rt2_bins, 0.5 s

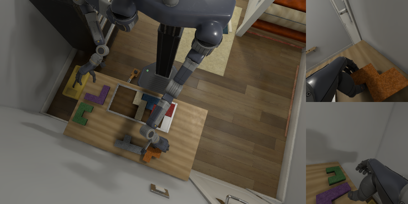R 415 -406 971, 60 3 -80, 57 -72 40, 68, tips 15 5 124, 21 88 126, 4 88 125, -12 88 122, -28 89 109. L 660 192 869, 23 -2 -97, -9 -100 0, 42, tips 16 -18 125, 20 -75 125, 4 -75 125, -13 -75 121, -28 -71 109. Base. Camera 584 113 1956, -19 -6 -98, -34 94 1

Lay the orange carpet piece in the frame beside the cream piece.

0 128 128 128 128 128 128 74 128 128 128 128 128 128 128 128 128 128 128 128 128 128 128 92 79 140 127 126 60 182 127 128 127 128 128 128 128 128 128 128 128 128 128 128 128 128 128 128
